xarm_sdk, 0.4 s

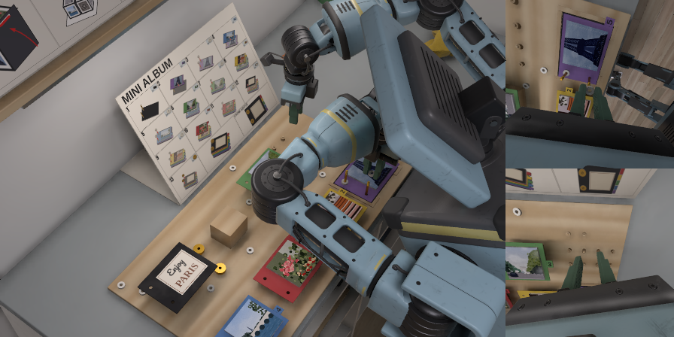R 577 -133 104, 0 -1 -100, 26 -96 1, 27. L 342 -87 96, 1 1 -100, -100 0 -1, 15. Base. Camera 15 846 1224, 37 -53 -76, -82 -58 0
right.set_servo_cartesian([577.4, -133.2, 103.9, 179.6, 0.2, 15.3])
right.set_gripper_position(210)
left.set_servo_cartesian([341.8, -87.2, 96.0, -179.2, 0.7, -90.0])
left.set_gripper_position(116)
base.move(0.0, 0.0, 0.0)

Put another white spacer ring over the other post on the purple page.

left.set_servo_cartesian([342.3, -83.5, 72.7, -179.0, 0.4, -90.3])
left.set_gripper_position(75)
base.move(-0.2, 0.1, 0.0)
